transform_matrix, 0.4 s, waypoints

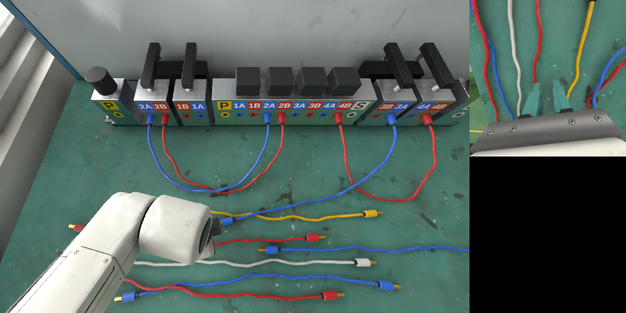R 513 268 41, 0 0 -100, 97 26 0, 23. Base. Head 0 67. Camera 500 195 544, 39 0 -92, 0 -100 0
matrix: -0.259 0.966 -0.001 0.513 0.966 0.259 0.000 0.268 0.000 -0.001 -1.000 0.041; gripper: 0.023
base: 0.000 0.000 0.000
head: -0.001 1.171

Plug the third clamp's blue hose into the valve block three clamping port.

matrix: -0.259 0.966 -0.002 0.513 0.966 0.259 0.000 0.268 0.001 -0.002 -1.000 0.049; gripper: 0.030
